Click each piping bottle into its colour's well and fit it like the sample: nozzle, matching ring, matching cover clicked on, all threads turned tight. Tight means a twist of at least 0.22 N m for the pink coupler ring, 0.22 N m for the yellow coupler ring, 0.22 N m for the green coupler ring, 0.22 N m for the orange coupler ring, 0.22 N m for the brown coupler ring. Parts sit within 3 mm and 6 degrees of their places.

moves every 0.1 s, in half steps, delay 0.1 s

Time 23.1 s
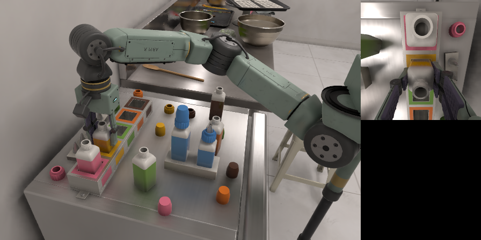C535 R456612389499600500403499526041e532572434

R497510501
R500502500
R500498500
R500496500
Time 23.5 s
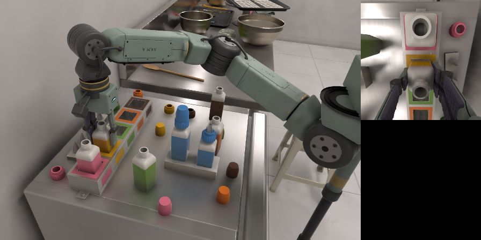C535 R456612389500600500403500526041e532571433

hold
hold
hold
R500492500
R500488500
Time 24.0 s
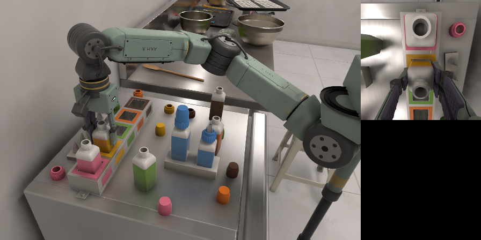C535 R456612389500600500403500526041e532571433

hold
R500498500
R500506500
R500514500
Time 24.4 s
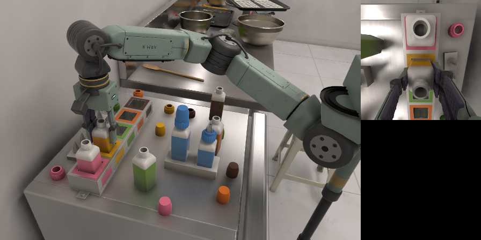C535 R456611389500600500403500526041e532571433

R500520500
R500522500
R500530500
R500538500
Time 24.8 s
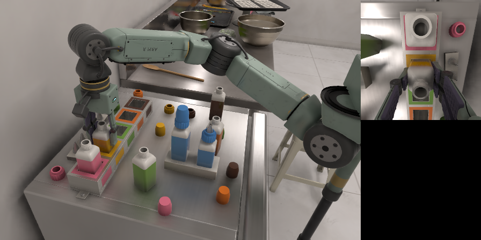C535 R456612389499600500403499526041e532572434

hold
hold
R500524500
R500510500
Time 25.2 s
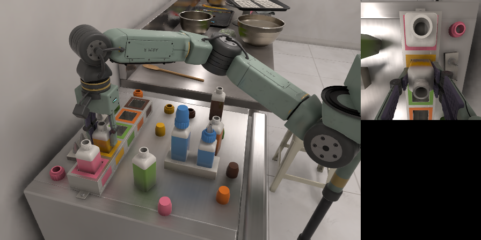C535 R456613389499600500403499526041e532572434

R500502500
R500494500
hold
R500492500
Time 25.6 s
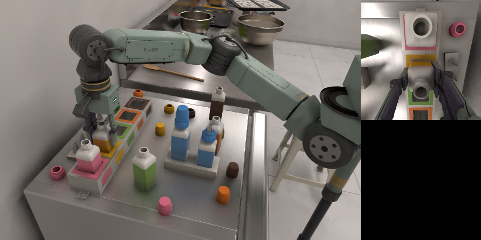C535 R456613389499600500403499526041e532571434

hold
hold
R500498500500500500500
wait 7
R500500500500500500513
hold
hold
